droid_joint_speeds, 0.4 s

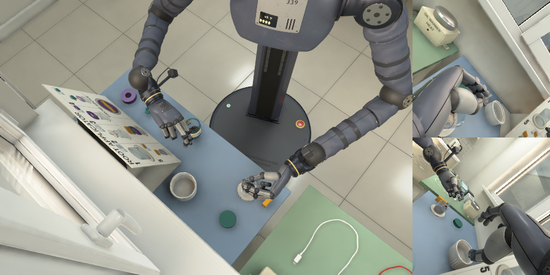R joints -16 35 5 120 88 -50 -67, 430 -201 171, 44 37 -82, 37 76 54, 60, tips 15 9 125, 23 85 126, 7 84 125, -10 40 66, -21 39 60. L joints 7 33 -44 98 38 -2 85, 496 32 126, 20 -97 -11, -96 -21 17, 0, tips 15 -41 124, 24 -53 126, 6 -53 125, -10 -43 56, -22 -42 51. Torso joints 738. Base. Camera 809 60 1144, -38 -17 -91, -31 95 -5

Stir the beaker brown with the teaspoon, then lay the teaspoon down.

[0.01, 0.00, -0.01, -0.01, 0.00, 0.00, 0.00, 0.37, 0.000, 0.000, 0.000, 0.000, 0.000, 0.000, 0.000, 0.000, 0.000, 0.000, 0.000, 0.000, 0.000, 0.000, 0.000, -0.25, -0.03, 0.14, 0.17, -0.08, -0.05, -0.08, 1.00, 0.000, 0.000, 0.000, 0.000, 0.000, 0.000, 0.000, 0.000, 0.000, 0.000, 0.000, 0.000, 0.000, 0.000, 0.000, 0.000, 0.000, 0.000, 0.000]
